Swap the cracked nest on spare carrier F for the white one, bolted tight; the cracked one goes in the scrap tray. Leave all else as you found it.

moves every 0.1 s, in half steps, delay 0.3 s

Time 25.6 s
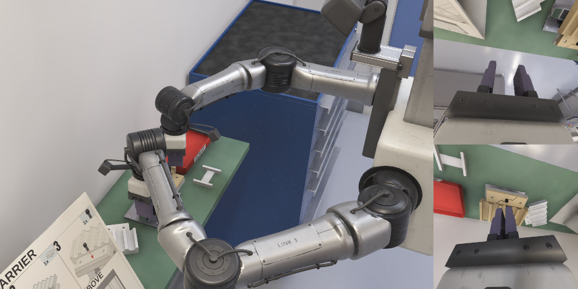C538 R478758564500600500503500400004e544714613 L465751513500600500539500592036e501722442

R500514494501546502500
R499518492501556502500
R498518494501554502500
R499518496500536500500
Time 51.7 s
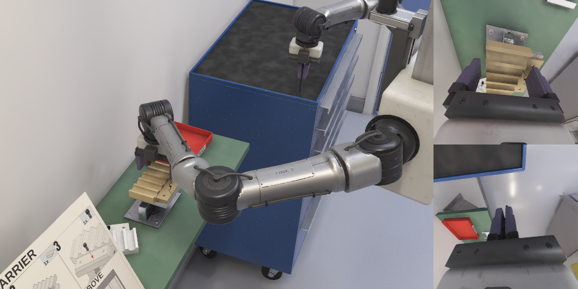C538 R572750667500600499595500470004e639711715 L465775576500600500593500463086e505730504

hold
L500500500499500498472
hold
hold
hold
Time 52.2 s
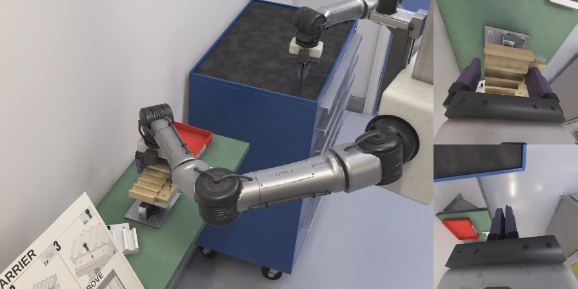C538 R572750667500600499595500470004e639711715 L465777576500600500593500463086e505731504

hold
hold
hold
hold
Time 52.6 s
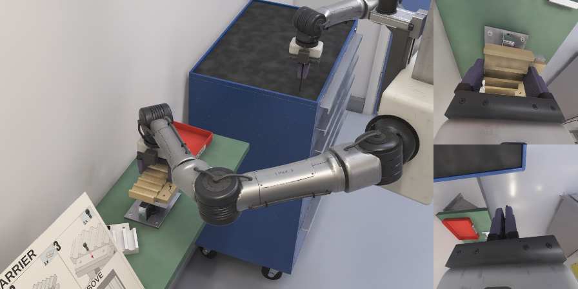C538 R572750667500600499595500470004e639711715 L465777576500600500593500463072e505731505

L500494500
L500488500
L500474500e499482498
L501464506500500500500
L505462527
L510470553
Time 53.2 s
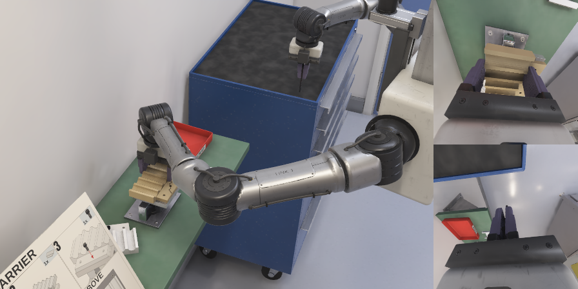C538 R572750667500600499595500470004e639711715 L465776576500600500593500463072e505731505

L515476585500502500500
L517484606
L519492614500502500500
L519498614500502500500
